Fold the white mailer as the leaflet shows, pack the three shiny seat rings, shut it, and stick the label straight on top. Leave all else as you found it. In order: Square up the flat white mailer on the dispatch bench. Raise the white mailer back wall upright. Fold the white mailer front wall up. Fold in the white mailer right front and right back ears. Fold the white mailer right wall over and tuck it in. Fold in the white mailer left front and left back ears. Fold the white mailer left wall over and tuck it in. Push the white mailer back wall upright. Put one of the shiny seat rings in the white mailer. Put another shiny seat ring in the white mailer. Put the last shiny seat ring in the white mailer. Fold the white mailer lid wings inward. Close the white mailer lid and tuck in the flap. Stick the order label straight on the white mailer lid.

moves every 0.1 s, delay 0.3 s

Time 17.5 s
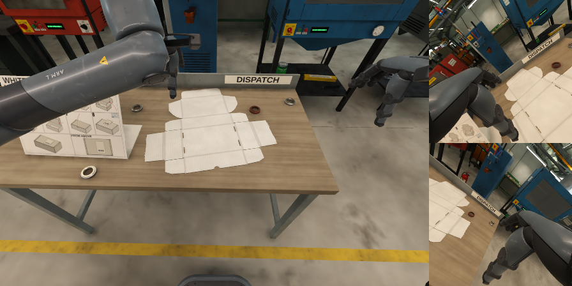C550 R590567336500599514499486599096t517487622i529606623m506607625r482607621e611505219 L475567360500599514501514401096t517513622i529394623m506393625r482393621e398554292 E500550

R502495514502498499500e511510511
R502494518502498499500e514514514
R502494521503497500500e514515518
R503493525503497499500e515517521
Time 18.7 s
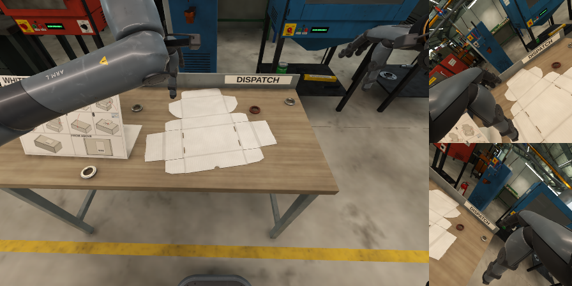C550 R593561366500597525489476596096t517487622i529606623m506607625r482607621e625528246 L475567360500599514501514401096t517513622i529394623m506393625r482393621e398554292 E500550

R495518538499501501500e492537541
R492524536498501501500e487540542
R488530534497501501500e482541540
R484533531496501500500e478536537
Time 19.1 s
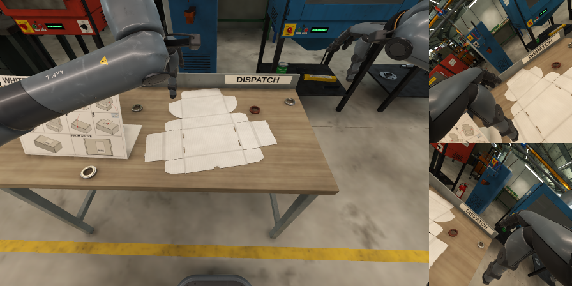C550 R592566381499597526489475596096t517487622i529606623m506607625r482607621e625539259 L475567360500599514501514401096t517513622i529394623m506393625r482393621e398554292 E500550

R479537528494500500500e473534536
R475539524493500500500e470532533
R472541519492500500500e468530529
R470541515492499499500e467527525
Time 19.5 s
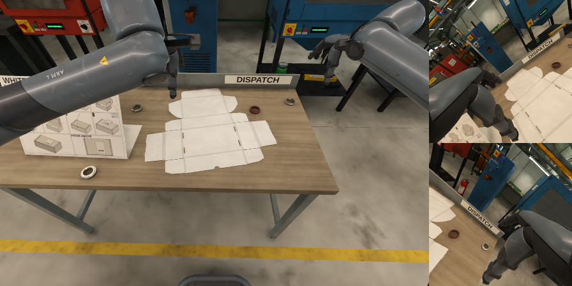C550 R586579395498598519490480598096t517487622i529606623m506607625r482607621e617556276 L475567360500599514501514401096t517513622i529394623m506393625r482393621e397554291 E500550

R468540511492498499500e466525522
R466538506492498499500e467522518
R467536503492498499500e468518515
R468533500492498498500e470515512
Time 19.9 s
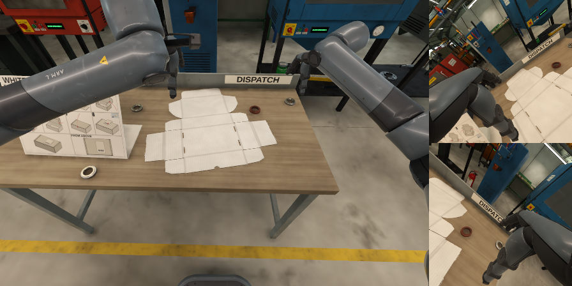C550 R574596403499600507489493599096t517487622i529606623m506607625r482607621e604568289 L475567360500599514501514401096t517513622i529394623m506393625r482393621e398554291 E500550

R471528498493498498500e473513510
R474524497494498499500e476511507
R478519496495498499500e480508506
R483515496496498499500e485506504
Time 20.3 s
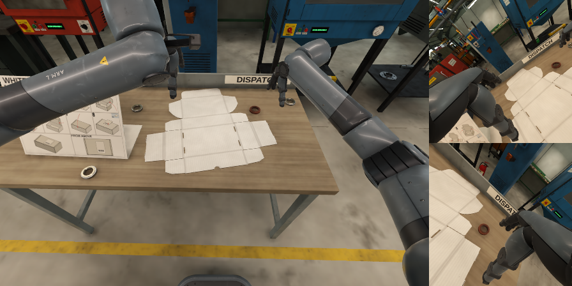C550 R560612403500600495486505599096t517487622i529606623m506607625r482607621e590576296 L475567360500599514501514401096t517513622i529394623m506393625r482393621e398554291 E500550

R488510497497499499500e490504503
R493505498e494502502
hold
hold
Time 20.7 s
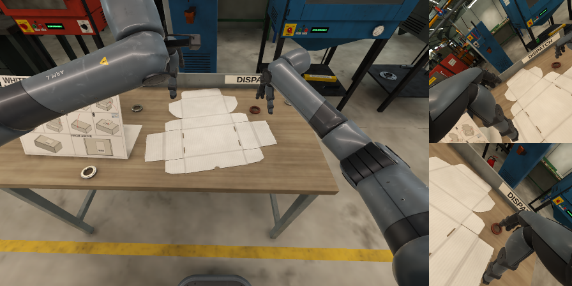C550 R552619402502599487483513598096t517487622i529606623m506607625r482607621e581580298 L475567360500599514501514401096t517513622i529394623m506393625r482393621e398554291 E500550

hold
hold
R500518500 L490520507498499500500
R500536500 L480539515496497500500
R499545500 L475549518494497499500
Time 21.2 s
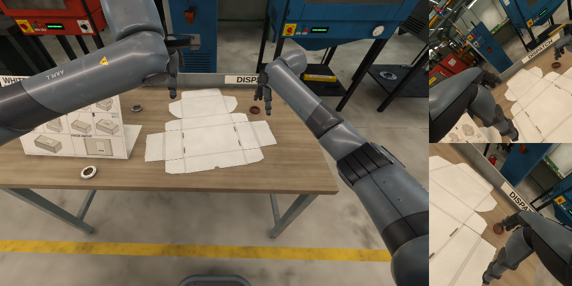C550 R551620401502599487483514598096t517487622i529606623m506607625r482607621e580581299 L475567360500599514501514401096t517513622i529394623m506393625r482393621e398554292 E500550

R500542501 L475548519494497499500
R500526500 L476547517495497500500
L477547516496497500500
R500500499 L476548515495497499500e497512493
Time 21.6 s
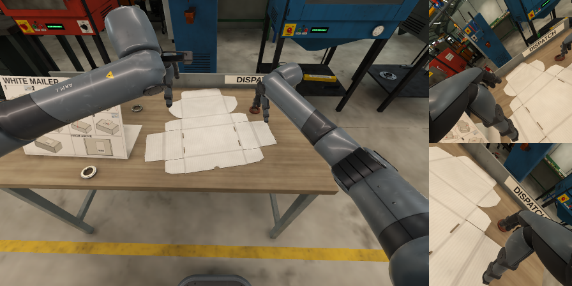C550 R551632401502599486483514598096t517487622i529606623m506607625r482607621e577584298 L468580365500600508504508400096t517513622i529394623m506393625r482393621e395559288 E500550

L476547515495497499500e498509495
L475548514495496500500
L476548513496496500500
L476548512496497500500
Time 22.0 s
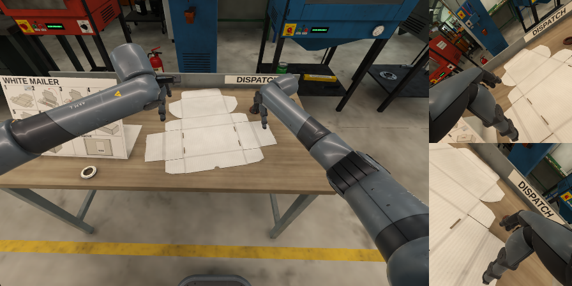C550 R551639401502599487483513598096t517487622i529606623m506607625r482607621e576586297 L458601372501600500508500400096t517513622i529394623m506393625r482393621e393566285 E500550

L476548512495497499500
L476548512495497499500
L478545511496497500500
L486529507498498500500
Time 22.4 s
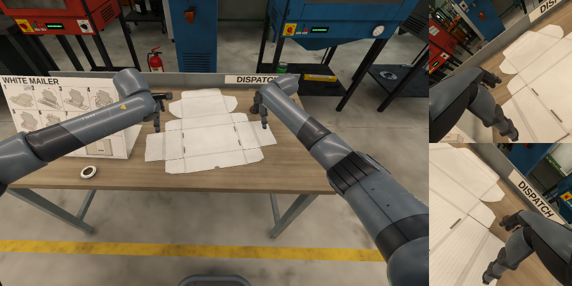C550 R551639401502599487483513598096t517487622i529606623m506607625r482607621e576586297 L448621377501600493513493401096t517513622i529394623m506393625r482393621e394571284 E500550

L495509502
hold
L500498499
hold
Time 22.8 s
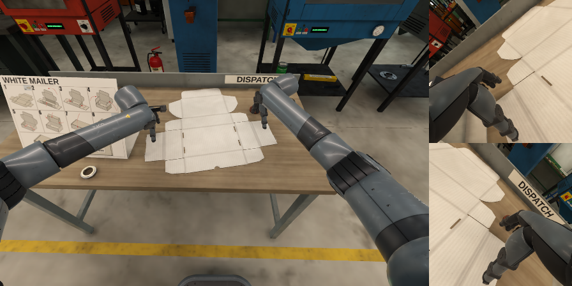C550 R551639401502599487483514598096t517487622i529606623m506607625r482607621e576586297 L439639382503599486517486402096t517513622i529394623m506393625r482393621e398577284 E500550

hold
R501512501499499500500 L502512500
R502523501 L503523499e506507502
R502526500 L502526499
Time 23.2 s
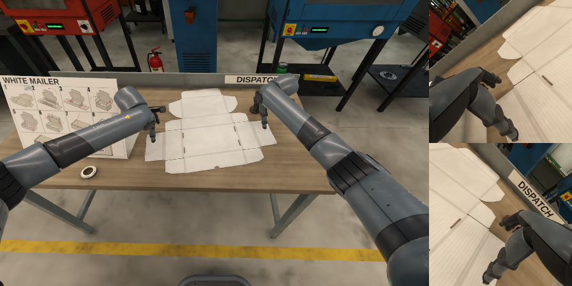C550 R551639401502599487483513598096t517487622i529606623m506607625r482607621e576586297 L439639382502599487517487402096t517513622i529394623m506393625r482393621e398577284 E500550

R501520500 L501520501500500500500
R500511500 L500512499
R500510498499500500500
Rm500501501 L500507501
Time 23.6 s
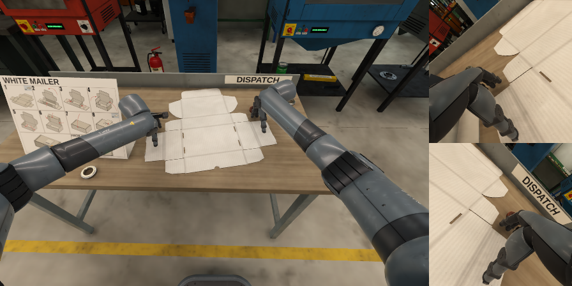C550 R551646402503599486482514597096t517487622i529606623m506607625r482607621e573587297 L440646382502599487517487402096t517513622i529394623m506393625r482393621e400579284 E500550

hold
R500508498m500502501 L501506500
R497504493 L506503496m500500501
R494500487 L511500492
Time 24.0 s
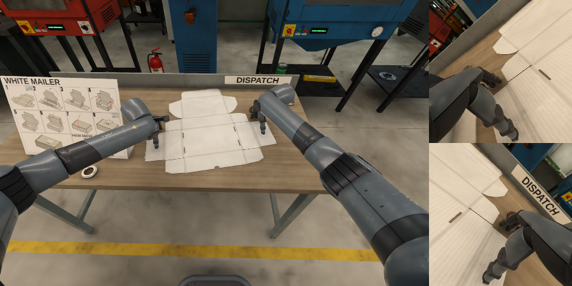C550 R551647403502599489483511598096t517487622i529606623m506606624r482607621e573588298 L439648383502599489517488402096t517513622i529394623m506393624r482393621e400580285 E500550

R498500476497501500500 L515500485498502499500
R506500466498503500500 L514500479498503500500m500503501
R510500461498504500500m500497501 L512500475498504500500m500504501
R512501462498504500500m500496501e528513471 L511501476498504500500
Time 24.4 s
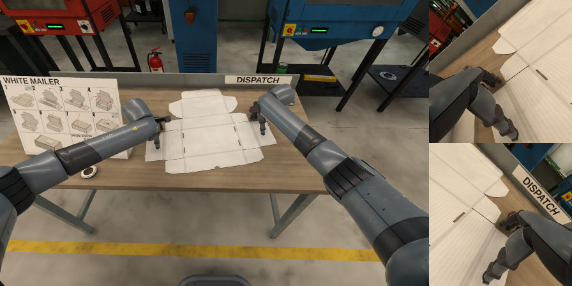C550 R550647399503599488483512598096t517487622i529606623m506610624r482607621e576590295 L442648380502599488517488402096t517513622i529394623m506390624r482393621e400581284 E500550

R511501464498504500500 L509501478499504500500m500503501
R510501464499504500500 L508501479499504499500
R509501463499504500500m500496500 L506501478499504499500m500503501e490496490
R508501463498504500500 L506501477499504500500e490495491
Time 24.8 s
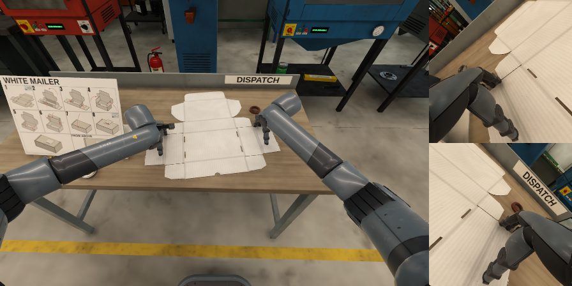C550 R553647383502599487488513598096t517487622i529606623m506609625r482607621e590598280 L447647370501599487512487402096t517513622i529394623m506392625r482393621e395581279 E500550

R508501464498504500500 L506501477499504500500
R507501464499504500500 L505502478499504500500m500502500
R506501463499504500500 L504502478499504500500
R506500463499504500500 L505501478499504500500
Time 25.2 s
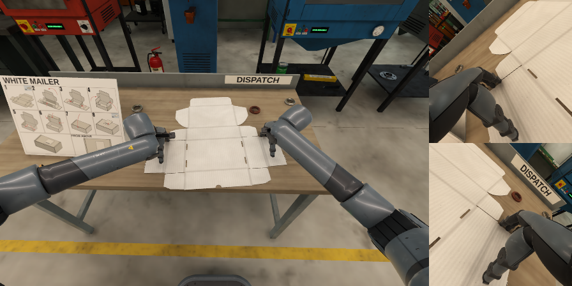C550 R556647369501599487493513599096t517487622i529606623m506606625r482607621e596601270 L450647362501599487507487401096t517513622i529394623m506393625r482393621e392580276 E500550

R505500463499504500500m500499501 L504501478499504500500
R504501464499504500500 L504501478499504500500
R503501464499504500500e510498471 L503501478499503500500
R502501465499504500500m500499500 L502501478499503500500
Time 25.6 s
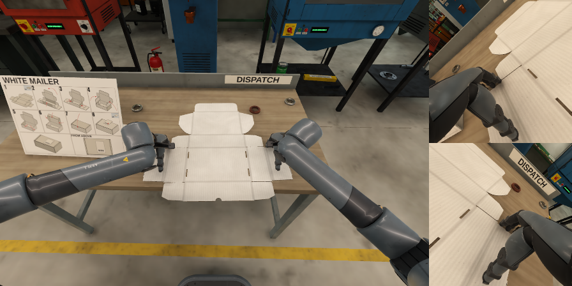C550 R559647354500599487498513599096t517487622i529606623m506606624r482607621e602604257 L452647353500599487501487401096t517513622i529394623m506393625r482393621e389579271 E500550

R501501473 L501501481
R500501482 L500501485499501500500
R500501492 L500501492
R500499498 L499499498
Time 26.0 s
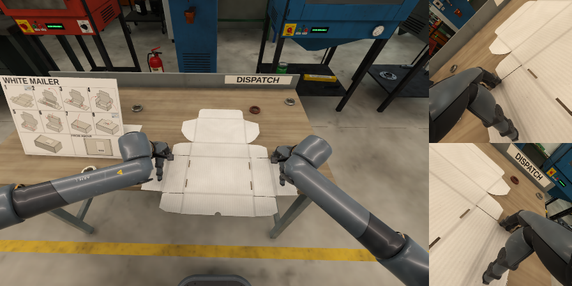C550 R560647339499599487504513599096t517487622i529606623m506607625r482607621e606604243 L453647344499599487496487401096t517513622i529394623m506393625r482393621e385578266 E500550

R503490503 L497490503
R506481506500499500500 L496481504499501500500m500501500
R509484510502493501500m500501500 L504484495502506499500m500499500
R512494513503487502500m500501500 L512494483504510498500
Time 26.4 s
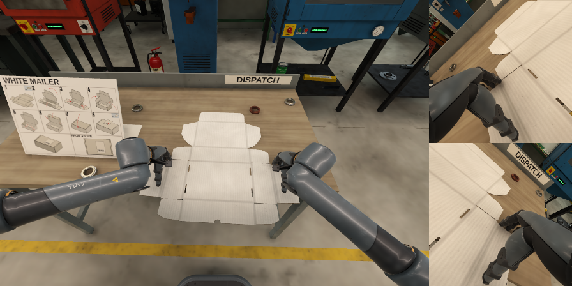C550 R560647334499599487505513599096t517487622i529606623m506607625r482607621e607603239 L453647339499599487495487401096t517513622i529394623m506394625r482393621e384577264 E500550

R513499515505484503500 L516499476504512498500m500498500
R513500515505483503500 L517500476504513497500e494495489
R514501515505483503500 L517501476505513497500e494494489
R513500515505483503500 L517501477505513497500e495498488
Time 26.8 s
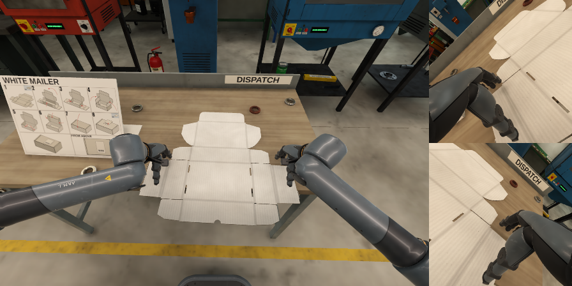C550 R564641338499599488495511599096t517487622i529606623m506607625r482607621e610600241 L455642337499599489487489401096t517513622i529394623m506394625r482393621e382574261 E500550

R513500515506483503500 L517500476504513497500
R513500515506483503500 L517500476504513498500
R513500515505484503500 L516500477505513498500
R513500515505484503500 L516501477505513497500
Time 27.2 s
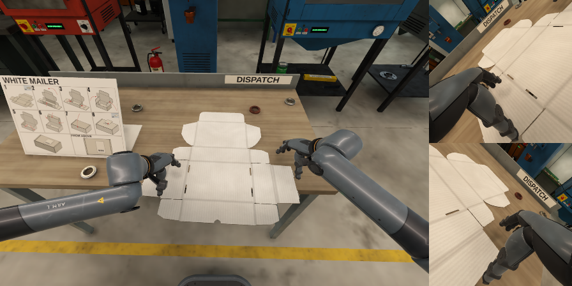C550 R569641345497600495469504595096t517487622i529606623m506607625r482607621e615594242 L462642327502600496468497405096t517513622i529394623m506393625r482393621e379572256 E500550

R513500515505483503500 L516501476504513497500
R513500514505483503500 L516501476504512497500
R513500514505483503500 L517500477504512498500
R513500515505483503500 L517501477504513498500
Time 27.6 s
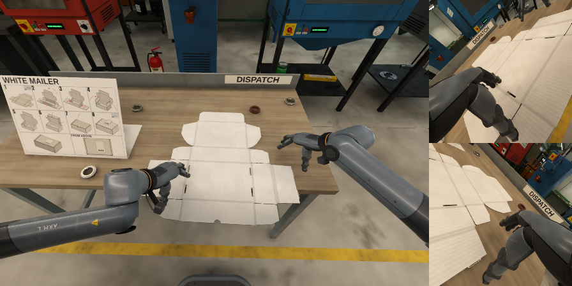C550 R575641352492600502447495585096t517487622i529606623m506607625r482607621e618589246 L469642317505600503450505413096t517513622i529394623m506393625r482393621e378573251 E500550

R512500516505483503500 L516501477505513497500
R512501515505483503500 L516501477505513497500
R513501515505483503500 L516500476504513497500
R512500514505484502500 L515500478504512498500
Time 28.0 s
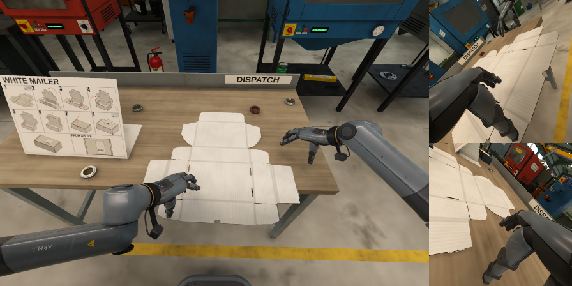C550 R581641359486599507426485566096t517487622i529606623m506607625r482607621e616588256 L477642306510599509434513426096t517513622i529394623m506393625r482393621e378574246 E500550

R507500508503490501500 L509501486502507499500
hold
R500500500 L500500499
R500500500500500500500
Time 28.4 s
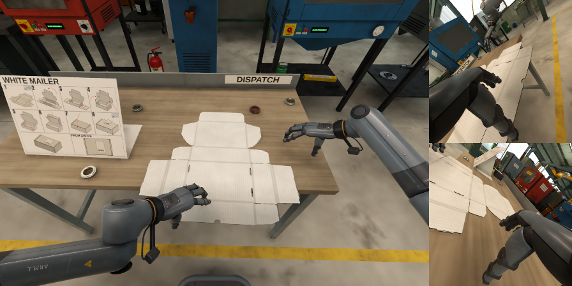C550 R586642365481598510415478547096t517487622i529606623m506607625r482607621e612589265 L484642297515598513423520439096t517513622i529394623m506393625r482393621e378576244 E500550

R500500500
hold
hold
Lt517492502i501494497m500497499
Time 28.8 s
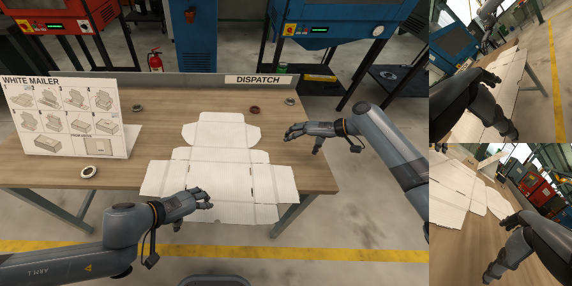C550 R586642366480597510413478544096t517487622i529606623m506607625r482607621e611588266 L485642296516598513422520441096t517513622i529394623m506393625r482393621e378576244 E500550

Lt548462498i502483491m500485496r499493497
Lt560431481i503470480m500474492r498479491
Lt540411460i504468476m500463482r497474486
Lt499416454i503478481r497473481
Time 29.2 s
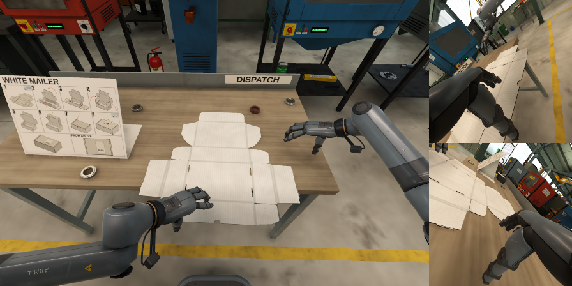C550 R586642366480597510413477544096t517487622i529606623m506607625r482607621e611588266 L485642296516598512422520441096t520512622i529393623m506392625r482393621e378576244 E500550

Lt480445468i501490490m500483488r498483486
Lt484477486i500496496m500492492
Lt489492497i501496494r499495495
Lt494497499m500497496
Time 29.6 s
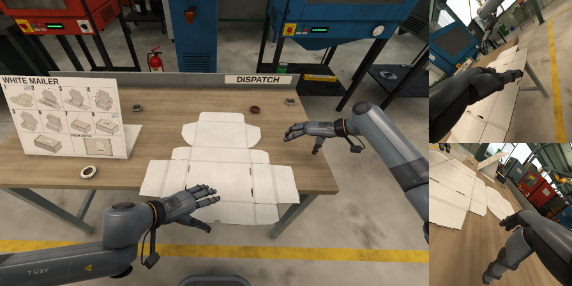C550 R586642366480597510413478544096t517487622i529606623m506607625r482607621e611588266 L485642296516598512422520441048t581424588i533363603m506356610r479367608e378576244 E500550

Rt517508502i501506497m500503499r500501500 Lm500497496
Rt548538498i502517491m500515497r499508497 Li500500499m500497496
Rt560569481i503530480m500527492r498520491
Rt540589461i504532476m500537482r497525486 Li500500499
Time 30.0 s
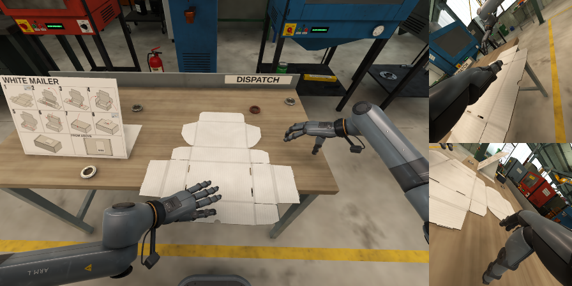C550 R586642366480597510413478544096t517487622i529606623m506607625r482607621e611588266 L485642296516598512422520441027t561398575i533360600m506350605r478356598e378576244 E500550

Rt499584454i503522481r497527481 Li501496495
Rt479555468i501510490
Ri500504496m500508492r499511490
Ri501505494m500506494r499505495
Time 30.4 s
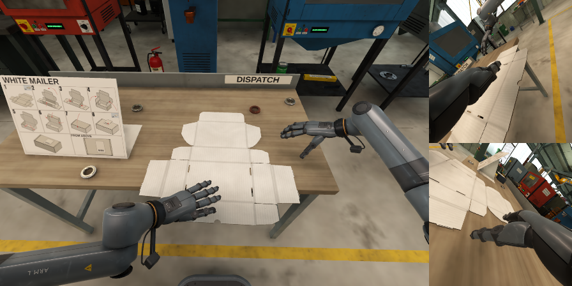C550 R586642366480597510413478544058t583563598i532635606m506640613r480629611e611588266 L485642296516598512422520441024t558397574i533362603m506350605r478356597e378576244 E500550

R500501500t495503499m500504496 L500503500
R498507500 L500519499
R496515501i500500499 L500536498e507520493
R495518502t501500499 L500538499
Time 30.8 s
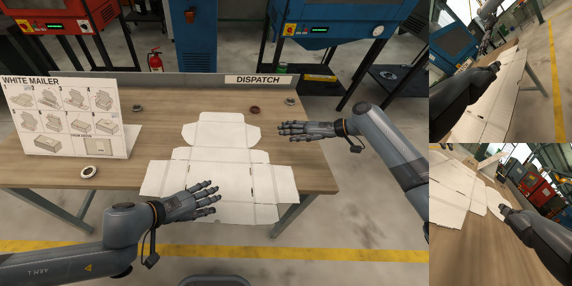C550 R586642366480597510413478544027t560602575i533640600m506651603r478644598e611588266 L485642296516598512422520441025t558397574i533361601m506350605r478356597e378576244 E500550

R496518502 L500531500
R496518502t500500499i500504495 L500523500
R495519501t499500500 L499518499
R495518502 L499515500m500498497
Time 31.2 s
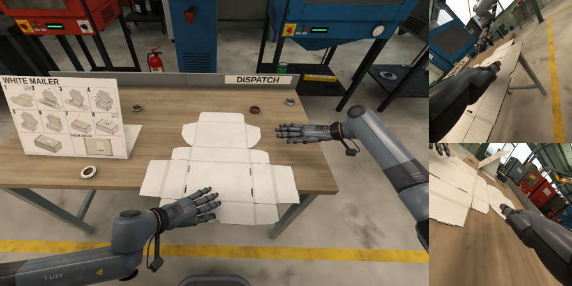C550 R585648366480597510413477544026t559603574i533639602m506653601r478645597e608591268 L485656296516598512422520441025t558397574i533360601m506350605r478356597e382585241 E500550

R493517502 L499515500m500499498
R483510505 L500510500m500499498r500500499
R470504508e494503504 Lm500498497
R463500509 Lm500499498r500501501
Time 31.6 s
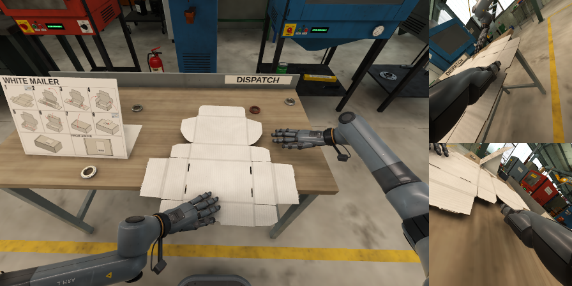C550 R583655367480597510413477544027t558603574i533640600m506653601r478645597e605593270 L485662296517598513422521441026t558397574i533360601m506348603r478356597e383588239 E500550

R462499509 Lm500498497
R463499509 Lm500498497
R463500509 Lm500497496r500502503
R463500509i500500499 Lr500503503
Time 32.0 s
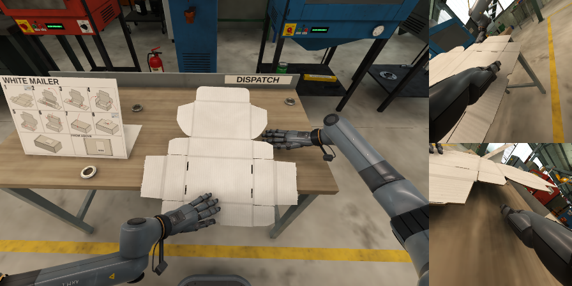C550 R572658370480597510413478544027t558603574i533640600m506653602r478645597e602595272 L485664296517598513422521441026t558397574i533360601m506349604r478354595e384590238 E500550

R464499509 L500499501m500497495r500503504
R478500505i500500499 L501487503m500497495
R493500502i501504495 L503474508m500497494r500503503
L512470521500496500500r500501501
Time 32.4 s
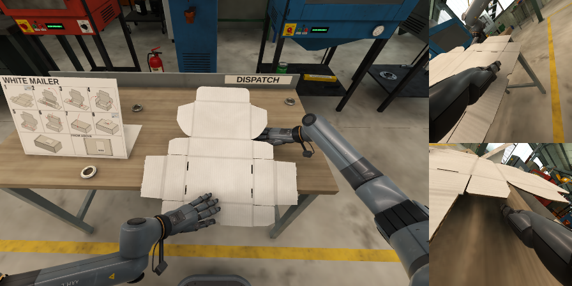C550 R556657373480597510413478544027t558603574i533640600m506653602r478645597e597597275 L485664296517598513422521441026t558397574i533360601m506349604r478354595e384590238 E500550

L521476533500491500500m500497496r500499499
L524490538500488500500m500498498r500498498e521523528
R500500500 L522504537500489500500e526527523
L513516524500493500500m500498497e521522510
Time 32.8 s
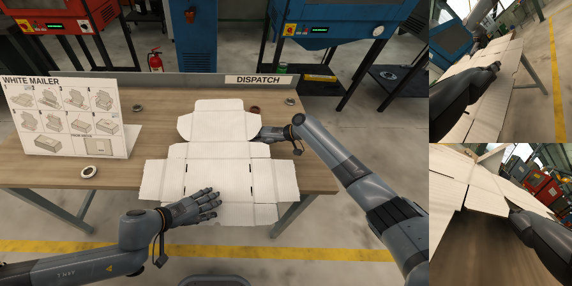C550 R550657375480597510413478544026t558603574i533639601m506653602r478645597e595597277 L487656300516598513424521439026t558397574i533360601m506348603r478358599e383587244 E500550

L504522510m500498497
Rt499500500 L500523502m500500499
R498498501i500503495 L498522500m500501501
R495498507500498500500i501504495 L498518499i500498496m500501501
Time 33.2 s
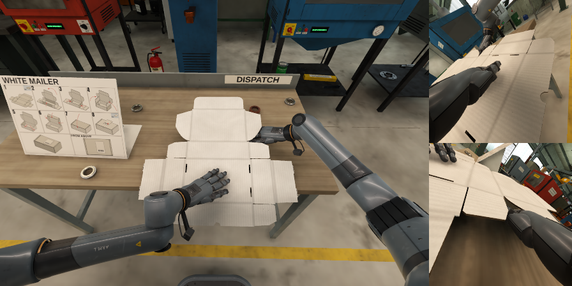C550 R550658374480597510413478544027t558603574i533640601m506653602r478645597e594597276 L495657315514598515433520428027t558397574i533360600m506347601r478355597e393598252 E500550

R492495511499496500500t501500500i501504494 Lm500502502
R493481503494496500500t502500500i501504494 Li500499498m500503503
R496466490488497501500t501500500i501504494 Li500503502m500504504r500503504
R498461480484497501500t500501500i500503494 Li500500499m500504504r501504505
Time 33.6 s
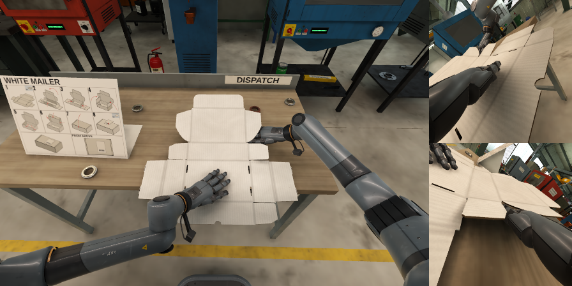C550 R550658376480597510413478543027t556603574i533640600m506653602r478645597e594597279 L496661316517597519434525429030t558397574i533357597m506344598r478353594e395601250 E500550

R499466474483496502500t501500500i500500499 Li500503502m500505504
R499475471482494502500t503499500i500500499 Li500500498m500505505r501505506
R500484470482493502500t503499500e509490502 Li500500498m500505504r501506507
R499491470483492502500 Li500503501m500505504r501507508
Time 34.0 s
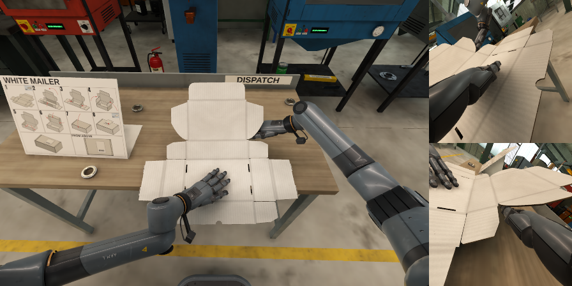C550 R548647372479598494411483542028t556604574i533643597m506653602r478645597e596593281 L496661316518596521435527429030t558397574i533357597m506343596r478352592e395601248 E500550

R500496471483492502500t504499500 Li500503501m500505505r501508508
R500503473484491503500 Li500501498m500506506
R500508477485491503500 Li500500497m500506506r501507507
R499511482487489503500t504499499 Li500500498m500506507
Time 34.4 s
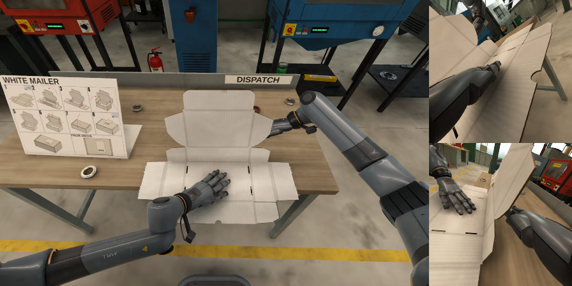C550 R547639356479591465407492535027t555604574i533643596m506653602r478645597e599589282 L496662316517597519434525429030t558397574i534356595m506345597r478355595e395601249 E500550

R499512486490488504500 Li500501501m500506507r501507508
R498513487494489505500t504499500 Li500501504m500507508
R499513488499492505500 Lm500507508
R499513489503494504500 Lm500507509
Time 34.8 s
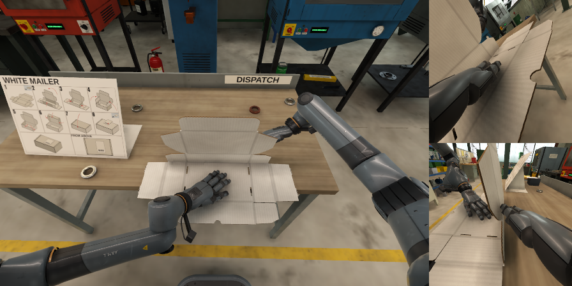C550 R547641346482581444403494523028t558604574i533643596m506653602r478645597e593589286 L496662316516597519434524429029t558397574i534357592m506346598r478356596e395601250 E500550

R499513491507495502500t499500501 Lm500507509
R499512492509497501500i500499502 Li500501502
R500510491511499500500t496501500i500499502 Li500501502m500508509
R500510492513500499500t498501500i500498503 Li500501502r501506506
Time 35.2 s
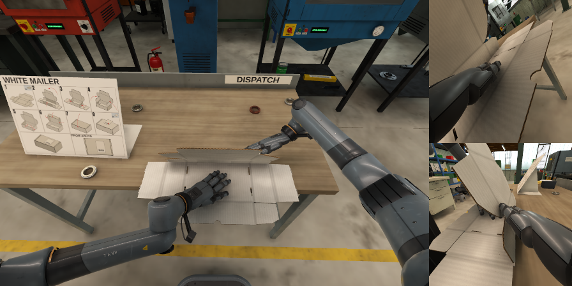C550 R547647341483579442402487512030t562602573i533644595m506653602r478645597e592592285 L496662316516597519434525430029t558397574i533357595m506346599r478356597e395601249 E500550

R499511494514500498500 Li500502502m500508509
R500512495514500498500i500496504 Li500502502m500508509r501505506
R499512495513499498500t499500500i499495506 Lm500508510
R499510496508498497500t501500500i499494507
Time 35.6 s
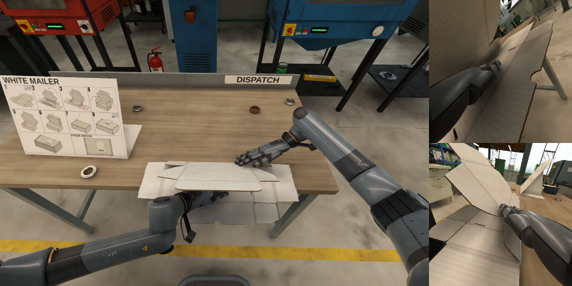C550 R547650338483587454402485509030t558603574i534645594m506653601r478645597e597594278 L496662316516597519434525430029t558397574i533357596m506346600r478356598e395601249 E500550

R499509496t499500500i499495507 Lr501504505
Ri499494507 Lm500508509r501505505
Ri499493508m500498502 Li500501502r501506506
Ri499491510 Lm500508509r501508507
